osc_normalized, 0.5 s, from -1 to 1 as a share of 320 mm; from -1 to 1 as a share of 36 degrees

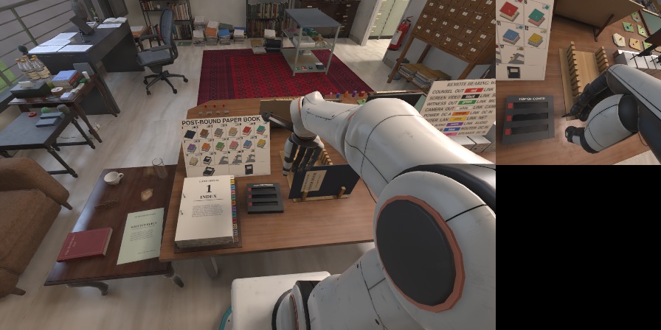R 509 -38 243, -18 19 -96, 80 -55 -26, 21, tips 22 45 177, 30 88 178, 6 88 178, -17 88 173, -39 91 155. Base. Camera 20 150 802, 68 -5 -73, -8 -100 0

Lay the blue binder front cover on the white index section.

[0.029, -0.284, 0.064, -0.144, -0.259, 0.522, 0.69, 0.000, 0.000, 0.000, 0.000, 0.000, 0.000, 0.000, 0.000, 0.000, 0.000, 0.000, 0.000, 0.000, 0.000, 0.000, 0.000, 0.000, 0.000]
